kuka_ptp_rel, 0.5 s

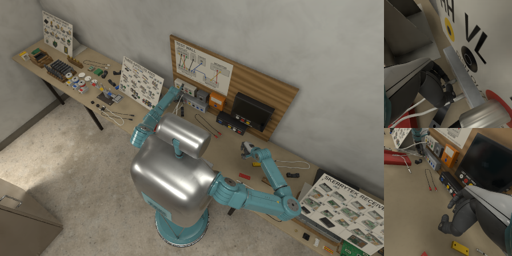R joints 54 67 -64 122 72 -48 24, 411 -197 180, -14 22 -96, 84 54 0, 11, tips 18 29 107, 17 66 108, 7 43 74. L joints 47 28 -20 50 23 -72 102, 611 423 47, 38 -42 -82, 4 -88 47, 0, tips 18 -36 106, 19 -56 108, 7 -45 63. Torso joints 365. Base. Camera -268 -274 1418, 45 30 -84, 56 -83 1

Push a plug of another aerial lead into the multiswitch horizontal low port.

R: PTP_REL {A1 0.04, A2 -0.14, A3 -0.02, A4 -0.22, A5 0.09, A6 -0.05, A7 -0.13}
R: GRIP(10.8)
L: PTP_REL {A1 2.55, A2 -1.02, A3 -0.36, A4 -4.69, A5 0.26, A6 2.23, A7 -2.70}
